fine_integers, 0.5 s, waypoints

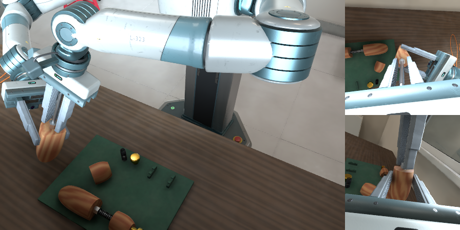R 686 -38 187, 41 89 -19, 87 -32 38, 57. L 669 -29 229, 27 -31 -91, 7 -94 34, 27. Base. Camera 893 441 748, -56 -37 -74, -56 83 1
68569,-3767,18716,-15254,-14703,-16298,5680,66940,-2896,22920,27730,1712,3698,2700,0,0,0

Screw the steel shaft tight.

68507,-3820,18781,-15321,-14739,-16198,4692,66934,-2826,22967,21439,16779,364,2700,14,-80,-4
